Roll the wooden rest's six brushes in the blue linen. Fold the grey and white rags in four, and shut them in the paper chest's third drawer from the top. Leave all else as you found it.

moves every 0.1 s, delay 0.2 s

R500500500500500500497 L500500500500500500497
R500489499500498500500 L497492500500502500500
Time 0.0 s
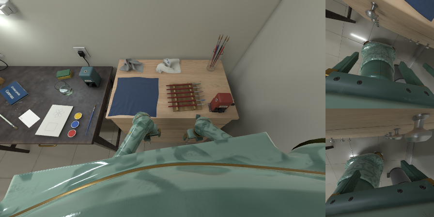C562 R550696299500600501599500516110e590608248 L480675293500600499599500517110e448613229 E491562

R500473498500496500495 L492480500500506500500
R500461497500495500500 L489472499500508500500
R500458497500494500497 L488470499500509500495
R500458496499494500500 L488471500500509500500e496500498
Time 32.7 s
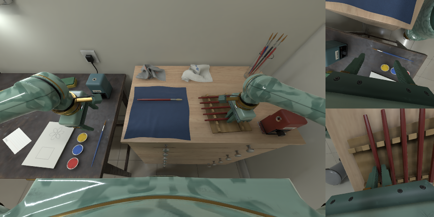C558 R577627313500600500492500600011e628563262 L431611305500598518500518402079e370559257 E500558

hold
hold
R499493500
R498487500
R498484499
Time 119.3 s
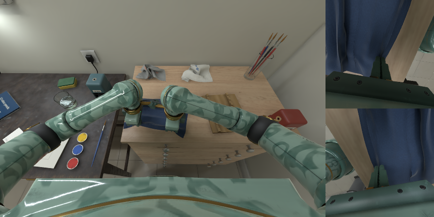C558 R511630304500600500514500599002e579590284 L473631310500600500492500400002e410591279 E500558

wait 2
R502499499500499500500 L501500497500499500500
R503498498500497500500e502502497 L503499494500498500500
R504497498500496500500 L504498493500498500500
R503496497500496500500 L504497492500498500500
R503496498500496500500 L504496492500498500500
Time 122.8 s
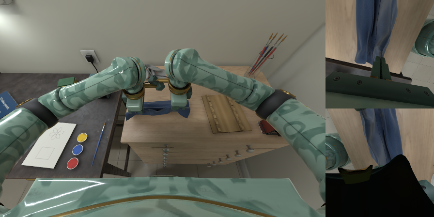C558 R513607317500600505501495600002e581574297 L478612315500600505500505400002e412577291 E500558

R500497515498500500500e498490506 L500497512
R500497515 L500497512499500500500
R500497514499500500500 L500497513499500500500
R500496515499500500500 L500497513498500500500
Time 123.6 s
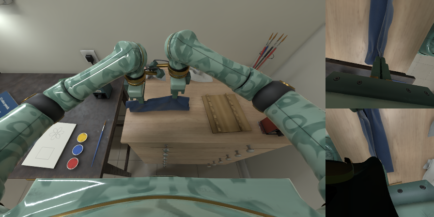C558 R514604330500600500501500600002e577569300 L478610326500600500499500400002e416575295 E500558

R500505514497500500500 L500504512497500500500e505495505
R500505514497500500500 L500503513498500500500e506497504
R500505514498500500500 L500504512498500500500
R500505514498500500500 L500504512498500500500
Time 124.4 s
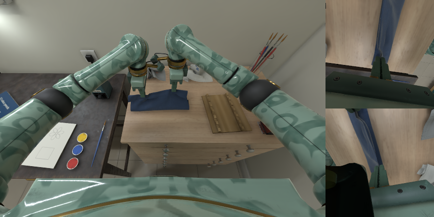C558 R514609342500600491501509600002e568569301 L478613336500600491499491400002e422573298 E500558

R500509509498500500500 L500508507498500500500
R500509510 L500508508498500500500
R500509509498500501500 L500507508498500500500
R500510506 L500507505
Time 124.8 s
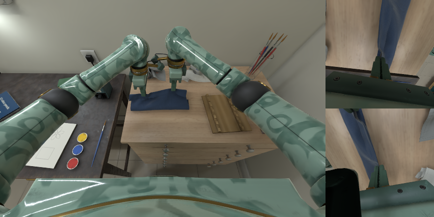C558 R514613347500599487501513599002e563570301 L478617340500599488499488401002e426574298 E500558

R501510504499500500500 L500507503499500500500
R500509502 L500507502
R500509502499500500500 L500506503499500500500
R500510502 L500506503499500500500
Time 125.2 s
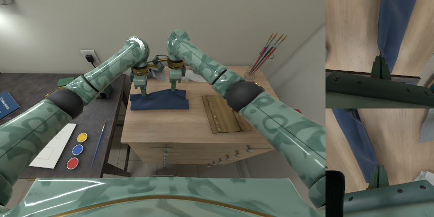C558 R514617349500599485501515599002e559570301 L478620342500599485499485401002e429575298 E500558

R500510502499500500500 L500506503499500500500
R500509502 L500506502499500500500
R500508502499500500500 L501506502499500500500
R500506501
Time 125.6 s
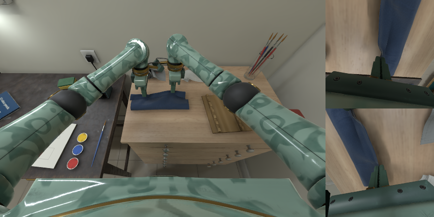C558 R514622350500599484501516599002e557571301 L478623344500599484499484401002e431576298 E500558

hold
hold
hold
hold
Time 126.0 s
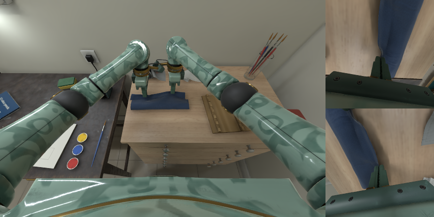C558 R514624351500599483501517599002e555571300 L478625344500599483499483401002e433576298 E500558

R500503501501500500500 L500503501
R500506502502500500500 L500506503502500500500
R500508502502500500500 L500508503
R500507502502500500510 L500507503502500500510
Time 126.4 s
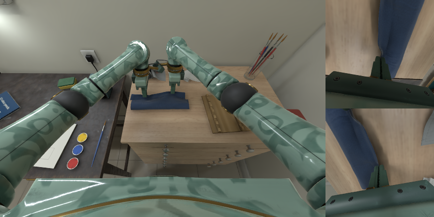C558 R514625351500599484501516599002e555571300 L478626345500599483499483401002e433576298 E500558

R500504501502499500505 L500504502502500500505
R500501501 L500501501
R500499501500500500505 L500500501500500500506
R500499501500501500510 L500500501500499500510
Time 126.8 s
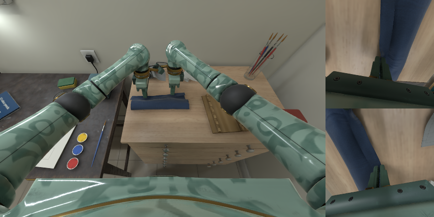C558 R514627352500599486500514599004e555572300 L478628346500599486499486401004e434577297 E500558

R500499501
R500500501 L500499501
R500499504503500500500 L500499505502500500500
R500499508505499500500 L500499510504500500500
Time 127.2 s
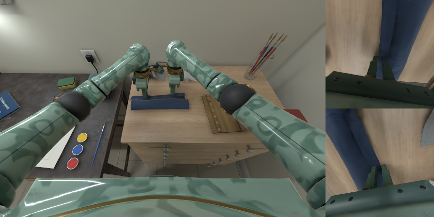C558 R514627353500599486501514599014e554572300 L478628346500599486500486401014e434577297 E500558

R501499510506499500500 L500499512505501500500
R500498510506500500500 L500498513505500500500
R500499510506500500500 L500498513505500500500
R499499510506500500500 L500499512505500500500
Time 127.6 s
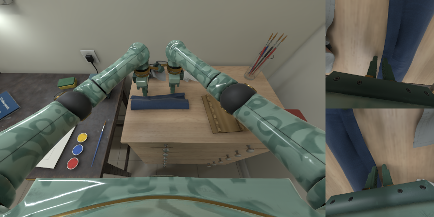C558 R514627356500600493500507600014e555571300 L478628351500600491499491400014e435577298 E500558

R500499510506500500500 L500499512505500500500
R500497509506500500505 L500497512505500500505
R500494506505500500500 L500493508
R500490502503500500509 L501490504501500500507
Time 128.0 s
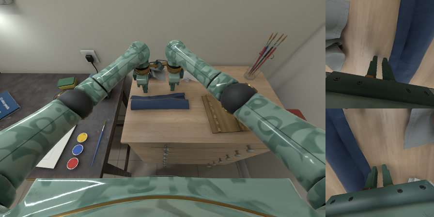C558 R514627361500600501500499600014e555571300 L478628356500600498499498400014e436576298 E500558

R500487500 L501488502
R500486500501501500505 L500487502501500500505
R500486501502500500500 L500487502
R500487501502500500500 L500488501500500500500
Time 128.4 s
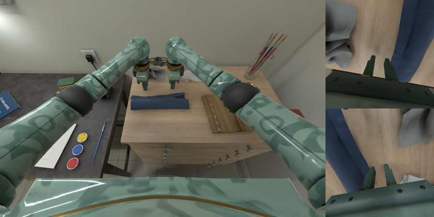C558 R514623362500600505500495600030e557571301 L478624358500600500499500400030e437574300 E500558

R500492500 L500492500
R500496499
R500499499
hold
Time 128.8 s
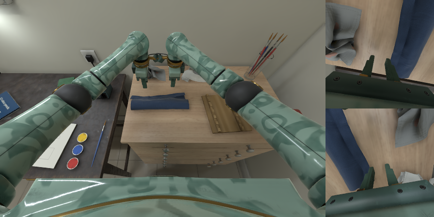C558 R514619362500600507501493600030e558570301 L478620359500600500499500400030e436572301 E500558

R502500498500500501507
R510498491499500506500
R520496484497500511509
R527495479497499514500
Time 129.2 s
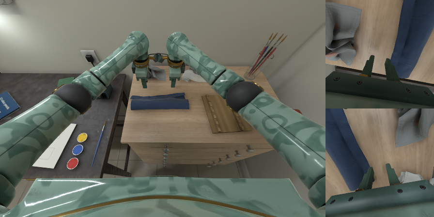C558 R514618362498600507501493600037e559570301 L478620359500600500499500400030e436572300 E500558

R527494478497499515507
R526494478496499515500
R524495479496499514505
R520498482497500515500
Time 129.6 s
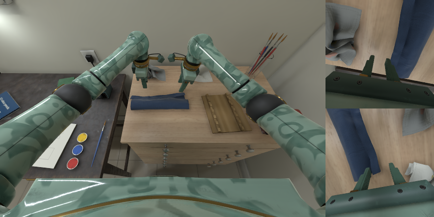C558 R525616353479598503501497600050e576577295 L478620359500600500499500400030e436572301 E500558

R515501485499500516505
R511503487499500517500
R511503487500500516505e516517476
R511502487500500516500e514516476
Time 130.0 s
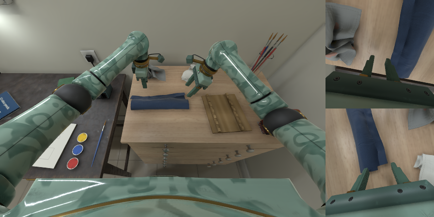C558 R532616347458591501501499600060e590583287 L478620359500600500499500400030e436572300 E500558

R511502487500500516505e513514476
R511501488500500517500e512512477
R511501489500500515500e509511479
R507500493500500510500
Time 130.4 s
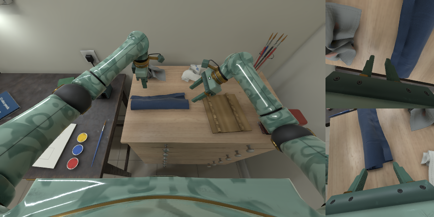C558 R537617341438578501501500600070e596589276 L478620359500600500499500400030e436572301 E500558

R502500497
R500500499
hold
hold
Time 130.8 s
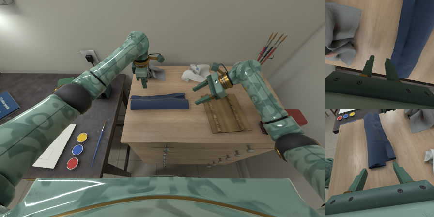C558 R539617339429570501501500600070e599592270 L478620359500600500499500400030e436572301 E500558

hold
R494499504500500493494
R488498507500500487500
R484497509500500484494
R485497508500500483500
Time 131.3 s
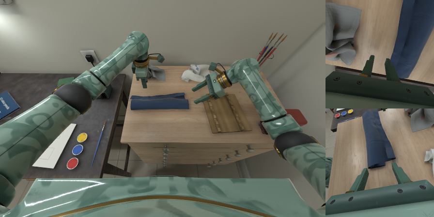C558 R538617340434575501501500600064e598592272 L478620359500600500499500400030e436572301 E500558

R486497508500500483494
R486497508500500484500
R486497509500500484494
R486497508500499484500 L500499499
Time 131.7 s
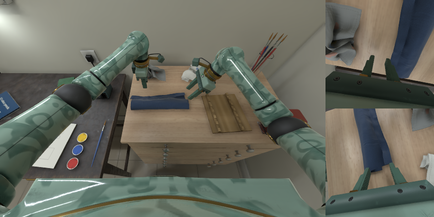C558 R532616344453588500501500600052e593586281 L478620359500600500499500400030e436572301 E500558

R486499507501498486496 L500500494500499500500
R485502506501496488500 L500501488e494510494
R484504505501496489496 L500502485500498500500
R484505505501496489500 L499501485
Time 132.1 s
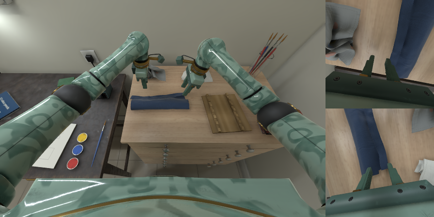C558 R526616347473596500499500600042e585580290 L478620357500600500500500400030e436572300 E500558

R484505505501495489497 L499501485500498500500
R484504505501495490494 L500501485500498500503
R484504505501495490500 L500502485499498500500
R486504505501495490500 L500501485
